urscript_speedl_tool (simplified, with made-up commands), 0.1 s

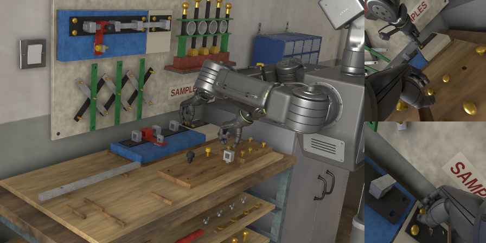R 64 569 1816, -2 100 2, -76 -3 65, 11, tips 13 26 105, 21 47 106, 5 51 105, -8 35 47, -18 35 43. L 221 575 1611, -3 100 2, 76 3 -65, 29, tips 13 -18 105, 20 -60 106, 5 -60 105, -8 -34 55, -18 -33 50. Base. Camera 636, 3 30 95, 100 -9 0

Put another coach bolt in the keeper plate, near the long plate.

right: speedl(in_tool([0.000, 0.000, 0.000, 0.00, 0.00, 0.00]), a=5)
right: rq_move(210)
right: set_thumb([-0.001, -0.015, 0.001])
right: set_index([0.001, 0.009, 0.000])
right: set_middle([0.000, 0.012, 0.002])
right: set_ring([0.000, 0.000, 0.000])
right: set_little([0.000, 0.000, 0.000])
left: speedl(in_tool([0.000, 0.000, 0.009, 0.00, 0.00, 0.00]), a=5)
left: rq_move(191)
left: set_thumb([0.000, -0.012, 0.000])
left: set_index([0.000, 0.016, 0.000])
left: set_middle([0.000, 0.015, 0.000])
left: set_ring([0.000, 0.000, 0.000])
left: set_little([0.000, 0.000, 0.000])
set_base([0.000, 0.000, 0.00])
